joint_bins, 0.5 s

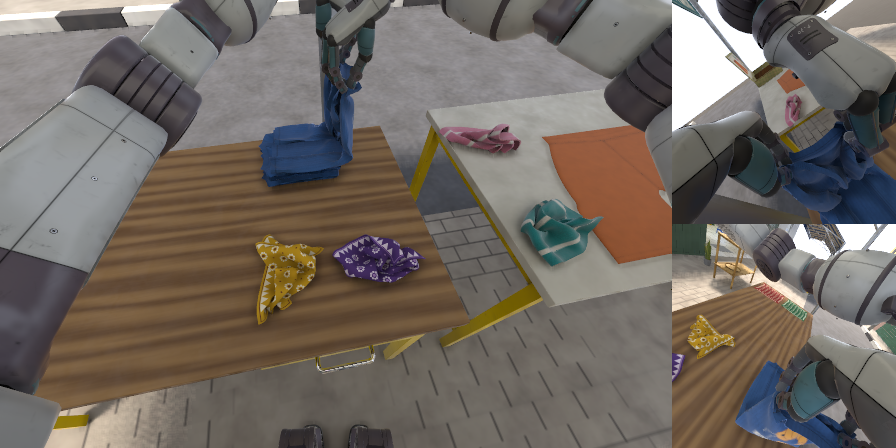R joints 114 28 -81 72 118 -78 -59, 806 -28 1086, -1 0 -100, -18 98 0, 0, tips 21 52 151, 30 70 154, 6 67 152. L joints 105 10 -50 43 83 -85 -52, 942 -3 1087, 1 1 -100, -17 98 1, 0, tips 23 -52 151, 30 -71 154, 6 -67 153. Torso joints 460. Base. Head 0 56. Camera 198 -1 1406, 56 0 -83, 0 -100 0

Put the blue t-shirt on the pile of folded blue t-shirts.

123 120 124 131 125 139 133 0 128 128 128 128 128 128 128 128 128 117 145 126 146 135 130 129 0 128 128 128 128 128 128 128 128 128 128 128 128 128 128 128
